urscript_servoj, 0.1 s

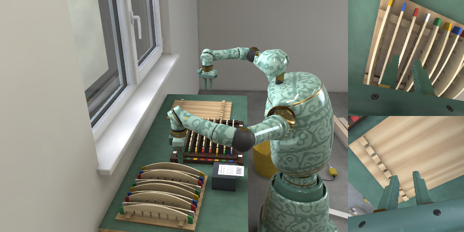R joints 136 51 -114 84 -108 111 -86, 589 -347 181, 0 0 -100, 98 -18 0, 25. L joints 138 67 -113 91 141 -118 73, 534 439 165, -1 1 -100, -20 98 1, 25. Torso joints 164. Base. Camera 137 1604 1001, 30 -84 -45, -95 -31 -6
servoj([2.3764, 0.8841, -1.9811, 1.4625, -1.8901, 1.9430, -1.5001]) # right
rq_move(197) # right
servoj([2.4020, 1.1686, -1.9698, 1.5891, 2.4580, -2.0559, 1.2823]) # left
rq_move(197) # left
set_torso([0.164])
set_base([0.000, 0.000, 0.0000])

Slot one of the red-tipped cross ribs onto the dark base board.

servoj([2.3761, 0.8853, -1.9816, 1.4617, -1.8900, 1.9429, -1.5023]) # right
servoj([2.4038, 1.1683, -1.9701, 1.5923, 2.4583, -2.0567, 1.2862]) # left
set_base([0.006, 0.039, -0.0877])
